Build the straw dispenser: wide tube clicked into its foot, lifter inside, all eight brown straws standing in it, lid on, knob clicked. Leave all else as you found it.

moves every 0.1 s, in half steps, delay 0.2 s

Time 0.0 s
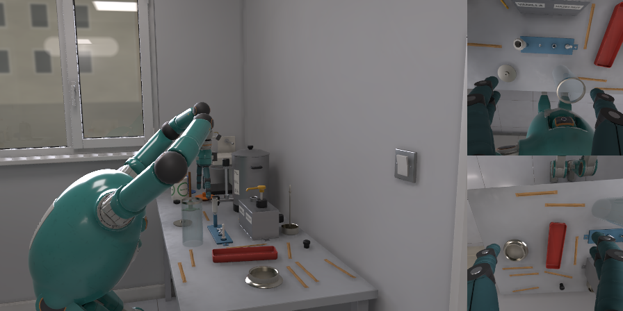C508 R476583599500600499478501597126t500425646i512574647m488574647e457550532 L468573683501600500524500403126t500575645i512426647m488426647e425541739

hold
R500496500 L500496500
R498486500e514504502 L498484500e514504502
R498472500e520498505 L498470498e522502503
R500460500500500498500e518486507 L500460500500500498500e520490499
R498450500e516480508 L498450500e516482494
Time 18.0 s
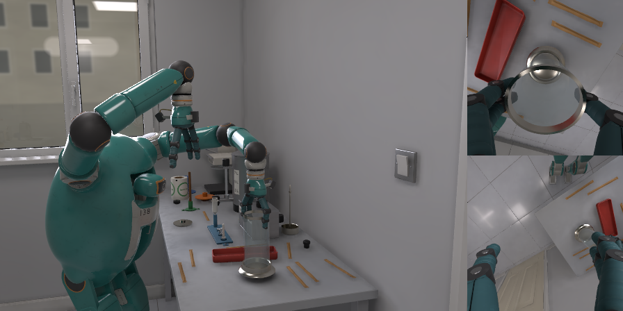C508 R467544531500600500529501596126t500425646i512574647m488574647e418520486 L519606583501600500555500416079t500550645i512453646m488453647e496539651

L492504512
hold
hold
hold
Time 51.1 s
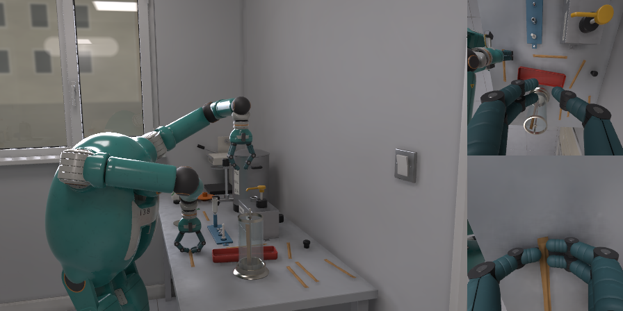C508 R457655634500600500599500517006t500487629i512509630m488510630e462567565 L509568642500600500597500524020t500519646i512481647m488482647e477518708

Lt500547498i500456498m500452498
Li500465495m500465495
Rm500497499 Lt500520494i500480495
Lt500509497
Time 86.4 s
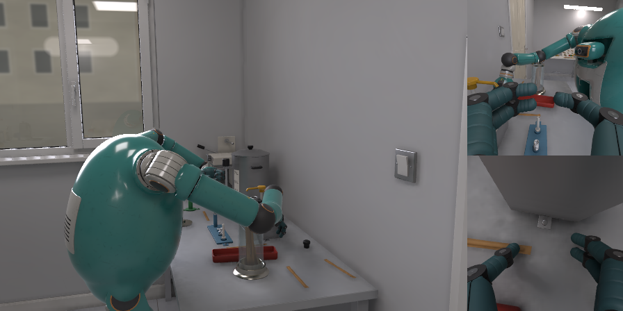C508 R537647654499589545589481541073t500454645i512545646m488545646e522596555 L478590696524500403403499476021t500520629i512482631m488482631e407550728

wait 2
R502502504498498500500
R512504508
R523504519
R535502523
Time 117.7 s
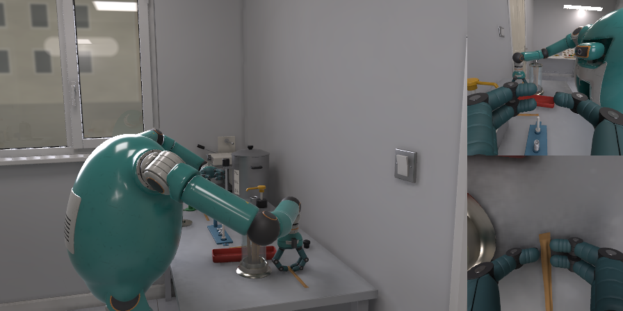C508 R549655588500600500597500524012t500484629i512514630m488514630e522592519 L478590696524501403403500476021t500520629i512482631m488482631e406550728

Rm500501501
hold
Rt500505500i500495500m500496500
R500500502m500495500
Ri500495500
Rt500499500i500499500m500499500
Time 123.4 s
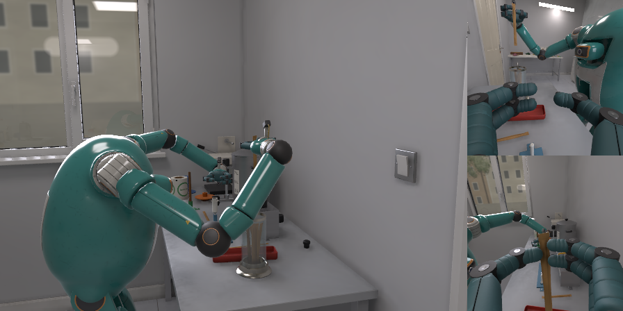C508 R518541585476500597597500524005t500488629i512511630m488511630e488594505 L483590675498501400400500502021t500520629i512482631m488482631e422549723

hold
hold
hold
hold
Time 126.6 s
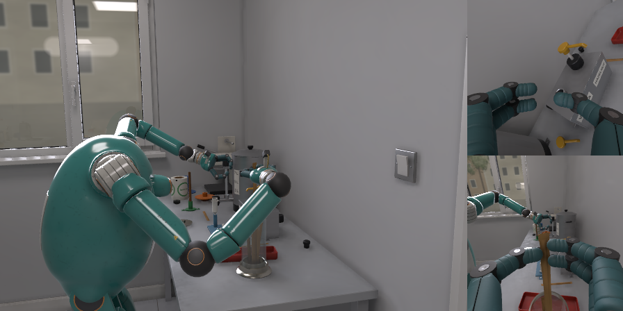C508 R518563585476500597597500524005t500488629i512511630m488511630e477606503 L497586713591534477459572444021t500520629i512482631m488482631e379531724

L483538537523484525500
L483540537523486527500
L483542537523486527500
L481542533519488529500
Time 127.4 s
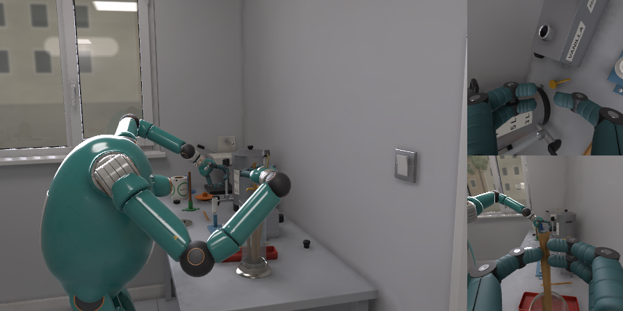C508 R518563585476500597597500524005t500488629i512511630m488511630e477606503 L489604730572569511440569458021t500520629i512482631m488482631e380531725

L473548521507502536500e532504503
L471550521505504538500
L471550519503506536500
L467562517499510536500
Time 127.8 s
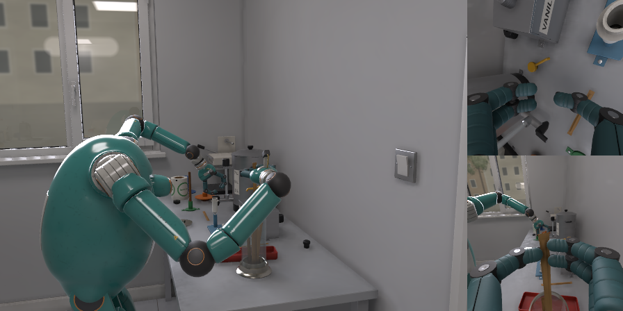C508 R518563585476500597597500524005t500488629i512511630m488511630e477606503 L482616735548586514421550464021t500520629i512482631m488482631e387533726

L470564515495512534500
L472564511493514534500
L472566509491514534500
L474568509491514532500
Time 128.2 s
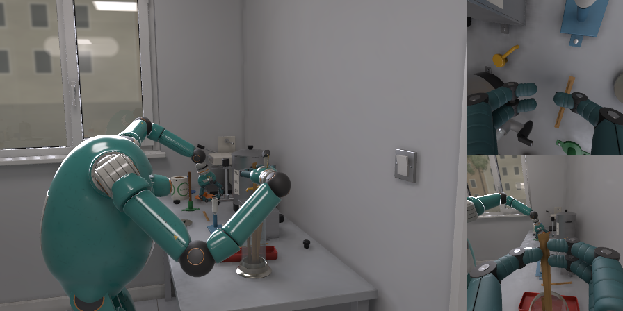C508 R518563585476500597597500524005t500488629i512511630m488511630e477606503 L475629738528596510410529469021t500520629i512482631m488482631e394535727

L474566509493512530500e556526498
L478560507495510524500e550528498
L488550504496508516500e540528497
L492538502e528518497
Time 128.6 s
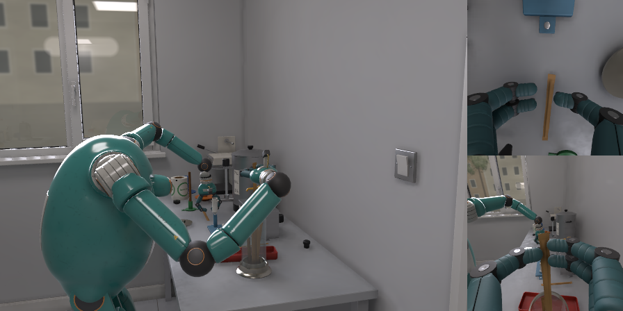C508 R518563585476500597597500524005t500488629i512511630m488511630e477606503 L469644740504600501403504478021t500520629i512482631m488482631e408542727

Ri500496499m500496498 L498522502500500502500e512510498
hold
L498506498
hold
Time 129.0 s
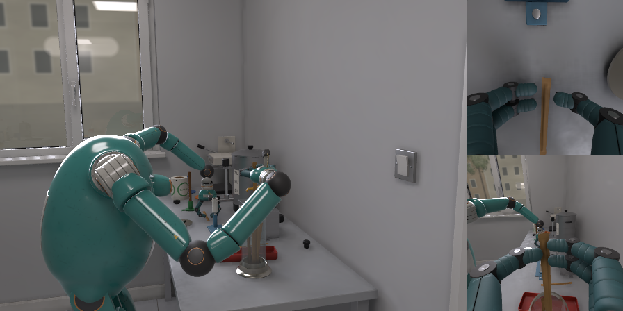C508 R518564585476500597597500524005t500488629i512510630m488511630e477606503 L467651740500600500402500479021t500520629i512482631m488482631e411545726

hold
R500506500
R500512498
R500528498
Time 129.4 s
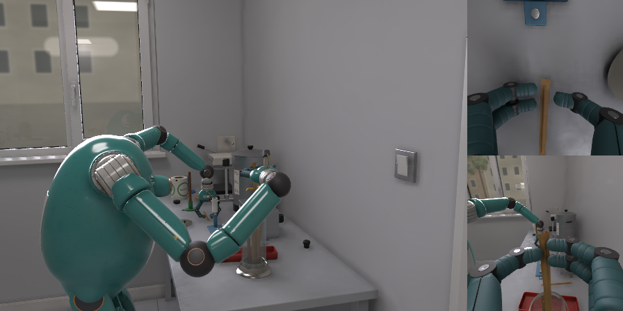C508 R518564585476500597597500524005t500488629i512510631m488511630e477606503 L468650740500600500402500479021t500520629i512482631m488482631e411545726

R500544498
R500560500
R500570500
R502576500
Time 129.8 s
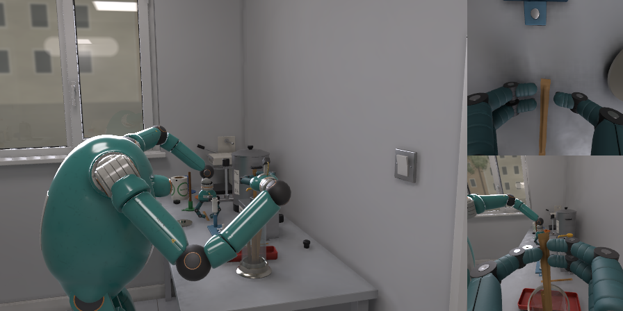C508 R518572584476500597597500524005t500488629i512510631m488511630e473610503 L468650740500600500402500479021t500520629i512482631m488482631e411545726

R502580500
R500576500
R500568500t500503498i500497498m500497498
R500550500t500501500i500499500m500499500
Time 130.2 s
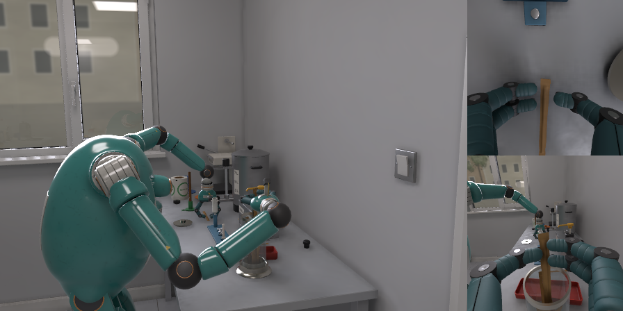C508 R519587584476500597597500524005t500488629i512510631m488511630e469615504 L468650740500600500402500479021t500520629i512482631m488482631e411545726

R500534500t500499500i500501500m500501500
R500516502t500498500i500503500m500503500
Rt500496500i500504500m500504500
R500500500t500493500i500508500m500507500
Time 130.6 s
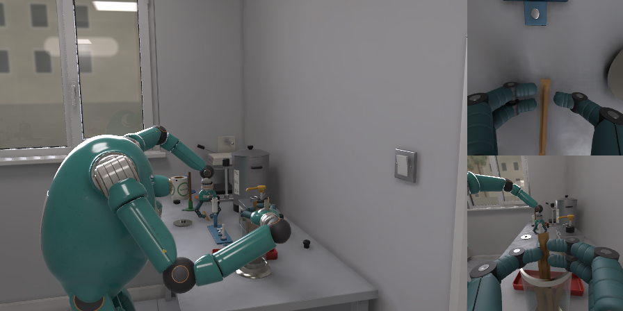C508 R518597584476500597597500524006t500488629i512510631m488511630e465618505 L468650740500600500402500479021t500520629i512482631m488482631e411545726

hold
hold
Ri500502500
hold
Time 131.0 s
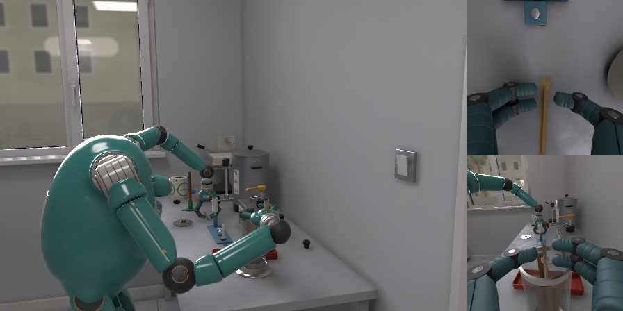C508 R518597584476500597597500524020t500481629i512518631m488517630e465618505 L468650740500600500402500479021t500520629i512482631m488482631e411545726

L500502502
L500506504
L500508504
L502508504
L502508504
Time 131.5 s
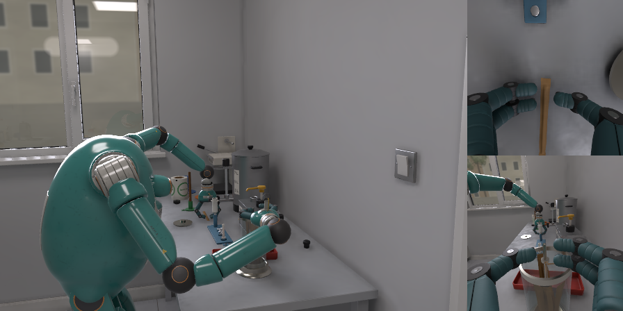C508 R518597584476500597597500524021t500480629i512518631m488518630e465618505 L467651741500600500402500479021t500520629i512482631m488482631e411545726

L500510504500498500500
L500510502
L500510500
L500510500
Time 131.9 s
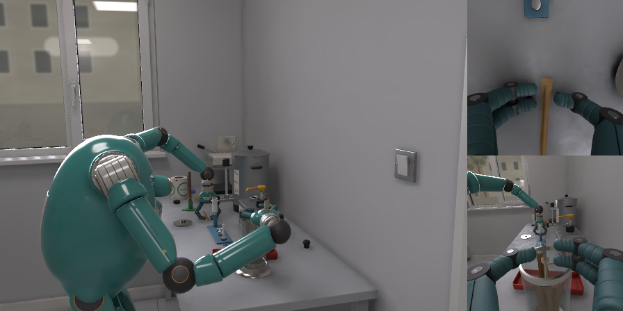C508 R518597584476500597597500524021t500480629i512518631m488518630e465618505 L468653741500600500402500478021t500520629i512482631m488482631e412547726

L500500500
L498498500i500499501m500499501
hold
hold
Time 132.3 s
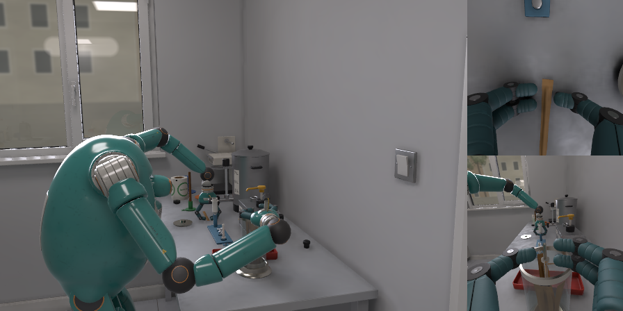C508 R518597584476500597597500524021t500480629i512518631m488518630e465618505 L468654741500600500402500478020t500520629i512482630m488482630e413547726

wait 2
Lt500495500i500505500m500505500
L500500502
Lt500495500i500505500m500505500
Lt500497500i500505500m500505500
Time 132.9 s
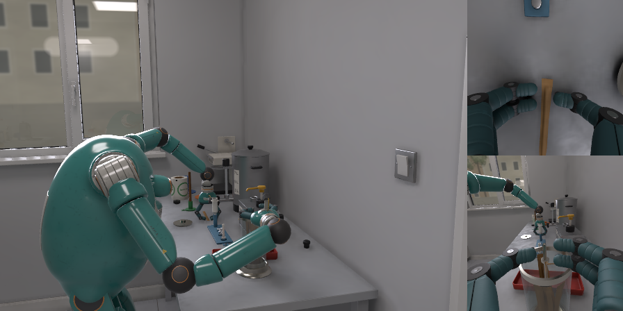C508 R518597584476500597597500524021t500480629i512518631m488518630e465618505 L468653742500600500402500478015t500516629i512484631m488484631e412547726

Lt500497500i500505500m500505500
Lt500497500i500505500m500505500
Lt500497500i500505500m500505500
Lt500500499i500501499m500501499
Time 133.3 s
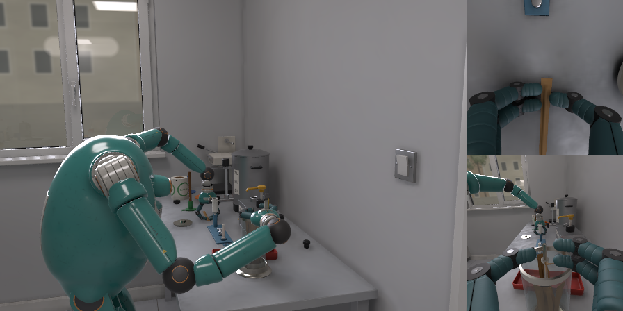C508 R518597584476500597597500524021t500480629i512518631m488518630e465618505 L468653742500600500402500478007t500513629i512489631m488489631e412547726

Lt500498498i500502498m500501498
L498504500m500501498
Lt500496498i500503499m500503499
hold
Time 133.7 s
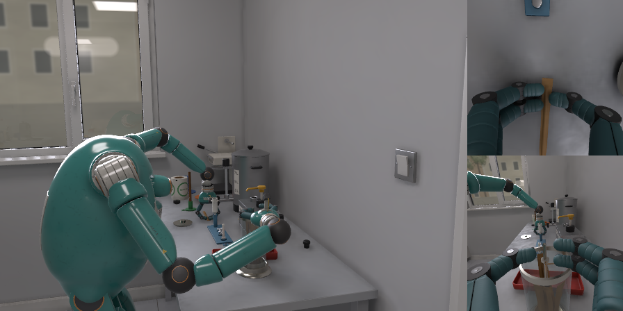C508 R518597584476500597597500524021t500480629i512518631m488518630e465618505 L468653742500600500402500478005t500513629i512491630m488491630e412547726

R500498498 L500498500t500495498i500504499m500504499
R502496492 L500490500
R505490480 L502474496
R507484468 L508456486496500496500
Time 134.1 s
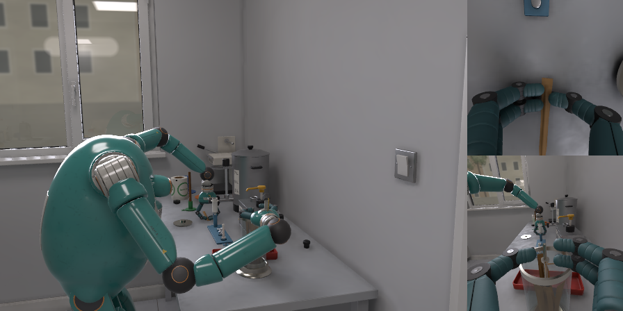C508 R519597584476500597597500524021t500480629i512518631m488518630e465618505 L468653742500600500402500478005t500513629i512491631m488491631e412547726

R505482454 L517442473494502492500
R502480440 L523432459490502490500
R496486430 L528428447488500488500
R486490420 L532424441486500486500
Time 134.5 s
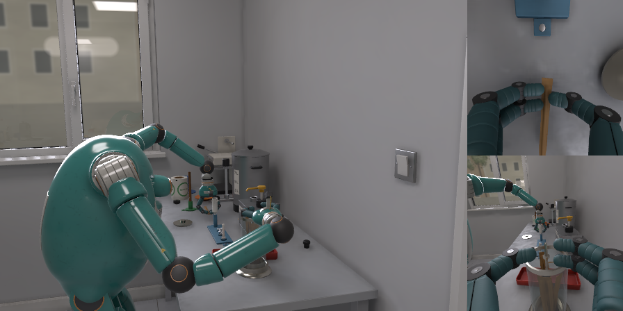C508 R520593576476500597597500524021t500480629i512518631m488518630e465616502 L470643737504600497402503479005t500513630i512491631m488491631e408543727

R480494419 L534424437486502486500
R478498425 L534424435486502486500
R482500441 L534426435484500486500
R487500462 L534428433484500486500
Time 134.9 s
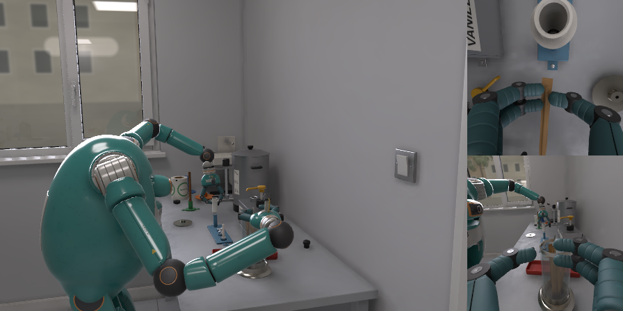C508 R516591557476500597597500524021t500480629i512518631m488518630e460614491 L478624722516598487403513479005t500513630i512491631m488491631e401536727

R493500480 L534430429482502485500e492480498
L532434427482502485500e496482496
L534436423480500485500e498488498
L532438423480500485500e502492498
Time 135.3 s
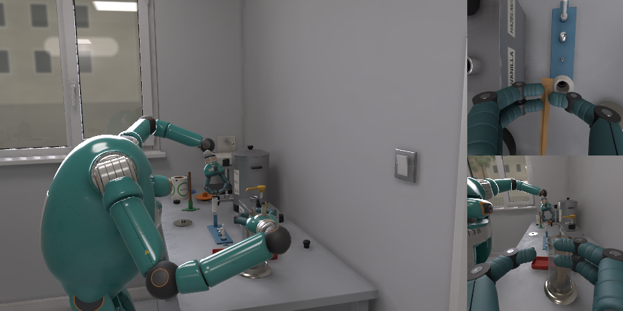C508 R514591552476500597597500524021t500480629i512518631m488518630e458614488 L485611709525594476405520478005t500513630i512491631m488491631e399533726

L532438423480500485500e504492498
L532438421478500485500e508492498
L531442417476500487500e512494498
L529446417476500487500e516496498
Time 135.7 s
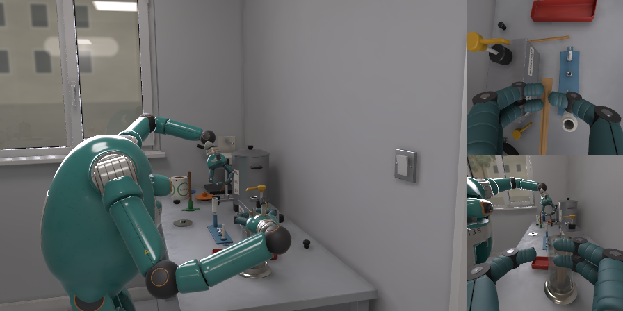C508 R514591552476500597597500524021t500480629i512518631m488518630e458613488 L493595689536585462407528474005t500513630i512491631m488491631e400530725

L529446415476500487500e518494497
L529446415474500489500e520494497
L527448415474500489500e526496495
L525454413472498491500e528498495
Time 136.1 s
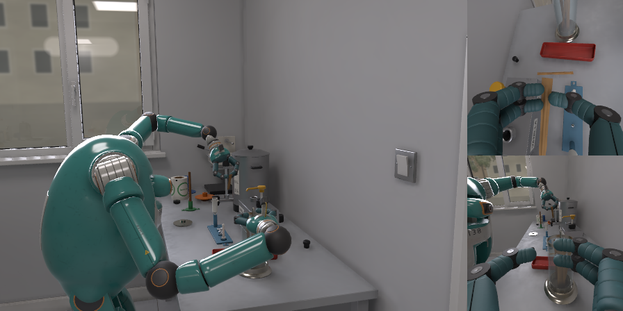C508 R514591552476500597597500524021t500480629i512518631m488518630e458614488 L499583671543573448410531469005t500513630i512491631m488491631e404529724

L525454409472498491500
L525458411472500491500
L523462409470500491500
L521464409468500493500
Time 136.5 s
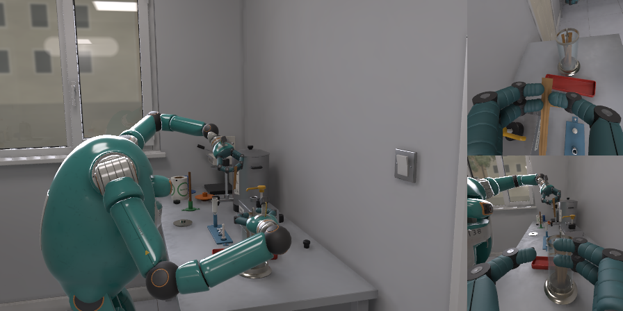C508 R514591552476500597597500524021t500480629i512518631m488518630e458614488 L505572651548558434412529462005t500513630i512491631m488491631e411529723

L519468405466500493500
L519472403466500495500
L519476401466500497500
L517482400464500499500e567550480
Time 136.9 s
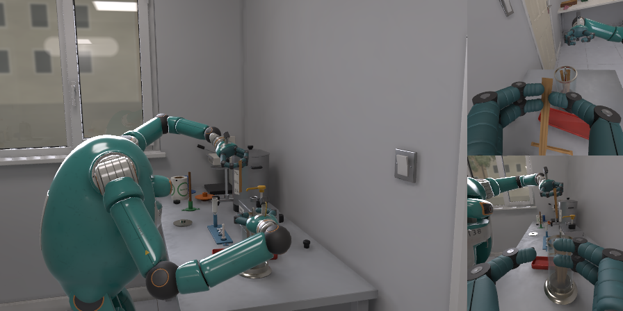C508 R514591552476500597597500524021t500480629i512518631m488518630e458614488 L510565630550539423413523456005t500513630i512491631m488491631e422533721

L515490400462500499500
L513498404464502499500
L511508410466502501500
L510510422468502503500
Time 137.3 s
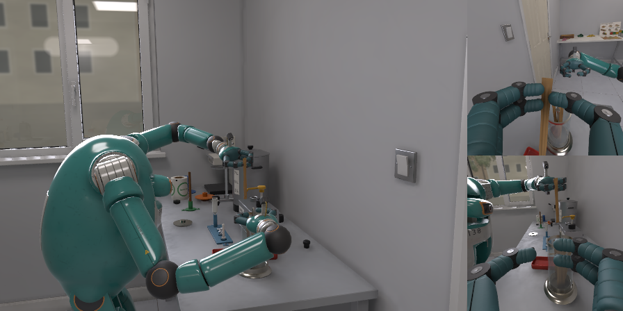C508 R514591552476500597597500524021t500480629i512518631m488518630e458614488 L513562608549517415413511452005t500513630i512491631m488491631e437544715

L508510440476502503500
L505508460484500502500
L501504476490500500500
hold
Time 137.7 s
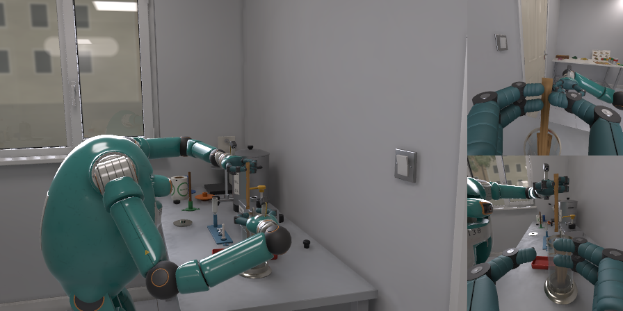C508 R514591552476500597597500524021t500480629i512518631m488518630e458614488 L515563594548502413412500452005t500513630i512491631m488491631e446559709

hold
hold
L498502498
L496508494
L494522490
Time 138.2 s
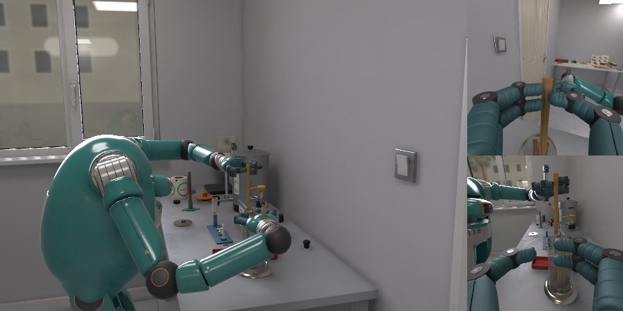C508 R514591552476500597597500524021t500480629i512518631m488518630e458614488 L515564593548500412412500452005t500513630i512491631m488491631e447561708

L492538490
L494554494
L498568498
L500576500
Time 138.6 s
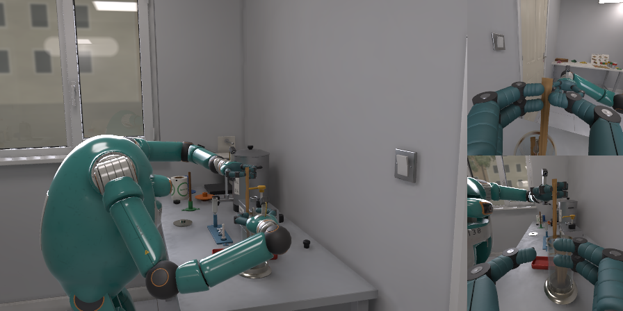C508 R514591552476500597597500524021t500480629i512518631m488518630e458614488 L513570591548500412412500452005t500513630i512491631m488491631e447567707

L500578500
L500574500
L500566500t500496497i500503498
L500552500t500499499i500501499m500501499
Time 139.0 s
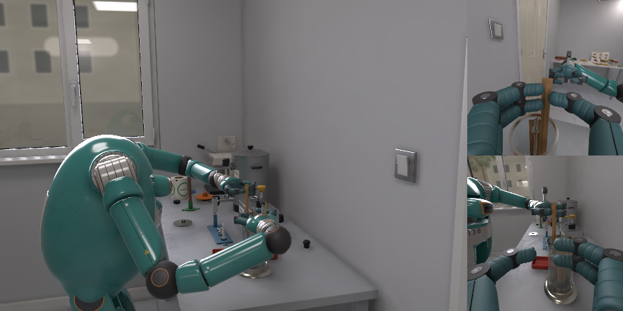C508 R514591552476500597597500524021t500480629i512518631m488518630e458614488 L513586591548500412412500452005t500513630i512491631m488491631e443586704

L500532500t500501500i500499500m500499500
L500516500t500502500i500498500m500497500
Lt500504500i500496500m500496500
Lt500507500i500491500m500491500
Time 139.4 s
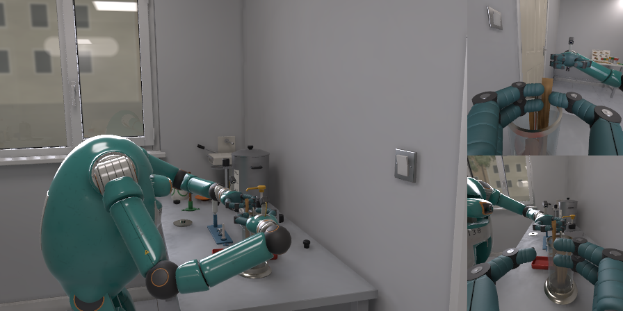C508 R514591552476500597597500524021t500480629i512518631m488518630e458614488 L513595591548500412412500452005t500513629i512491631m488491631e439595701

Lt500505500
hold
L498498504m500498500
L494494510
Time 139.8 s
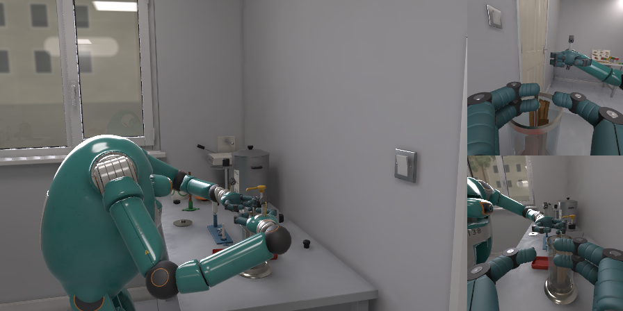C508 R514591552476500597597500524021t500480629i512518631m488518630e458614488 L513596591548500412412500452018t500519630i512484631m488484631e439595701

L489488520
L483482531
L477480533504502496500t500498500i500501500m500501500
L475482529508506492500t500496499i500503499m500502499e481472531
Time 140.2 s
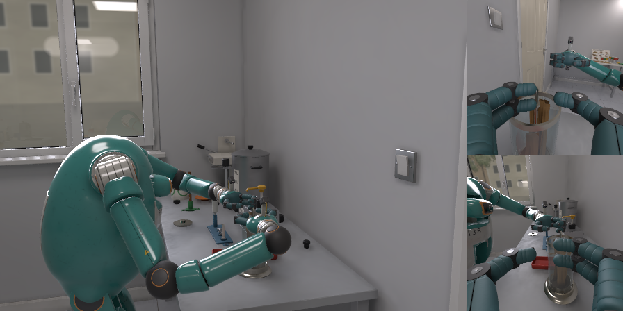C508 R514591552476500597597500524021t500480629i512518631m488518630e458614488 L512595593548500412412500452021t500520629i512481631m488482631e437594703

L477488517514512490500t500499500i500501500m500501500e493468524
L480496503520514487500t500498499i500502499m500502499e506466514
L482500491524516485500t500497499i500503499m500503499
L482502485527520483500t500495498m500504499
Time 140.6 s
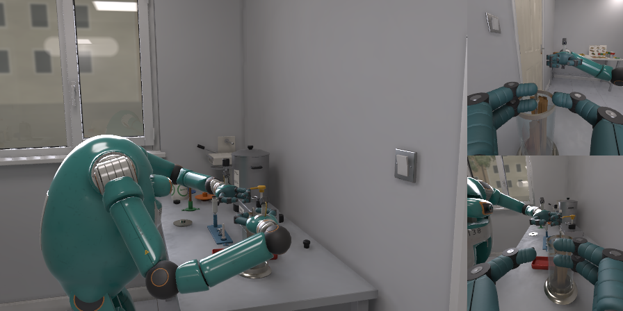C508 R514591552476500597597500524021t500480629i512518631m488518630e458614488 L506591600543505410410508457017t500517629i512483630m488483630e434587710

L484506488527520483500t500499501i500502501m500502501
L484510492527520483500t500501500i500501500m500500501
L484512496529520483500t500503502i500499501
L484514498529520483500t500501501i500500501
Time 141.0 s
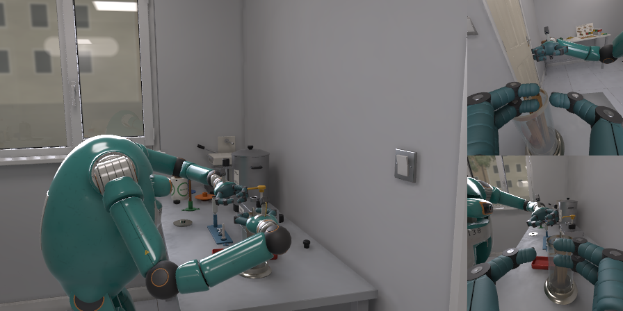C508 R514591552476500597597500524021t500480629i512518631m488518630e458614488 L503592597532518407408527473012t500514628i512485630m488486630e438579710

L486516502526520485500
L488520504526520485500
L490520506528520485500
L490520510528520485500i500500499
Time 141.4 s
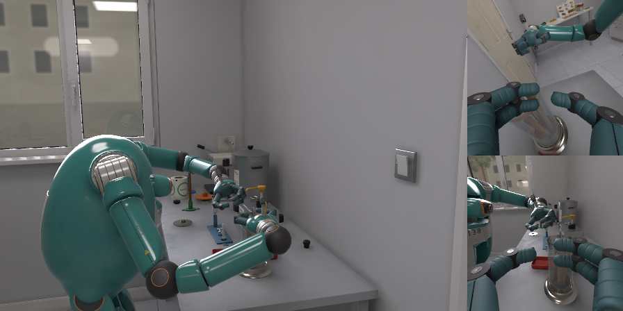C508 R514591552476500597597500524021t500480629i512518631m488518630e458614488 L499595597523532408409541491014t500516630i512485631m488485631e441574710

L492524514528520485500
L491526518530522485500e516468494
L493526520530522485500e516466494
L495526524528520487500
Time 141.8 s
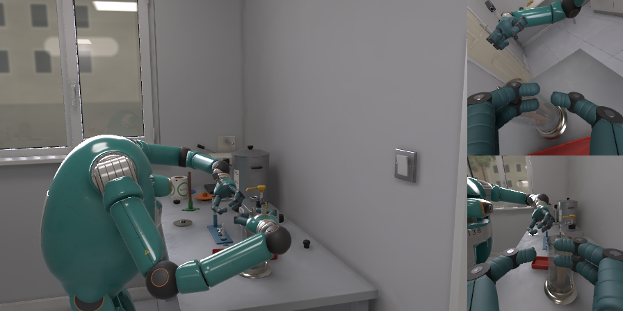C508 R514591552476500597597500524021t500480629i512518631m488518630e458614488 L497601599513551415416551518013t500516630i512485630m488485631e445567709

L497530528528520487500
L497532530530522489500
L499534532530522489500
L501534536530520489500
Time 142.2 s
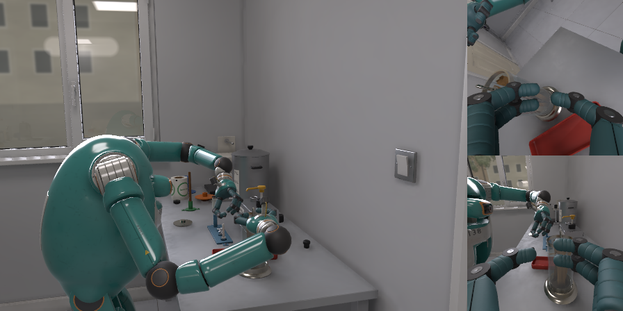C508 R514591552476500597597500524021t500480629i512518631m488518630e458614488 L496607604507565425425553539013t500516630i512485630m488485631e447563708

L501536538530520491500
L503538540530522491500
L505542544530522491500
L507544548532520491500
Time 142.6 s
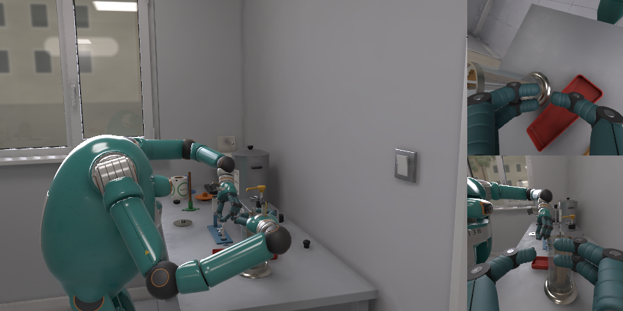C508 R514591552476500597597500524021t500480629i512518631m488518630e458614488 L495615612502580441436547561013t500516630i512485630m488485631e449559706

L508546552532520493500
L508548552532520493500e514488484
L510552554532520495500
L510554556534520495500
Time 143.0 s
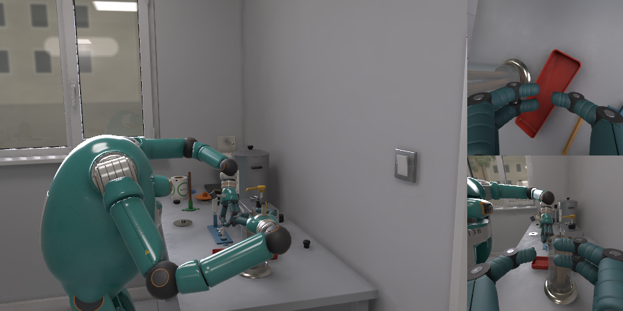C508 R514591552476500597597500524021t500480629i512518631m488518630e458614488 L497625623500592461450534580013t500516630i512485630m488485631e452558704

L510558556532518497500
L512558552530516497500
L511560546526514497500
L507554534520512497500
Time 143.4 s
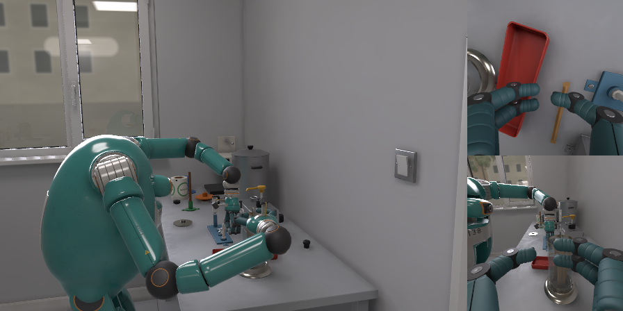C508 R514591552476500597597500524021t500480629i512518631m488518630e458614488 L499638637499599487465512593013t500516630i512485630m488485631e455558699

L503542522512508498500
L502528510506502498500
L500516502
L500506500500500500500
